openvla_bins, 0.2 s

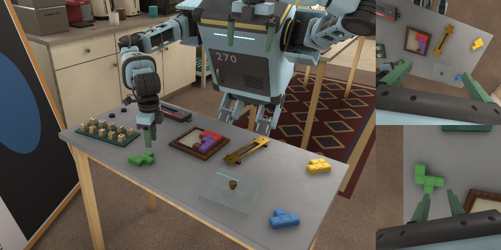R -127 53 1040, -1 87 49, 23 -48 85, 38. L 185 -243 913, -1 87 49, 84 27 -46, 110. Base. Camera 629, 0 -87 -49

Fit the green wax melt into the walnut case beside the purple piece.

98 134 120 128 165 149 88 128 128 128 128 128 128 255 128 128 128
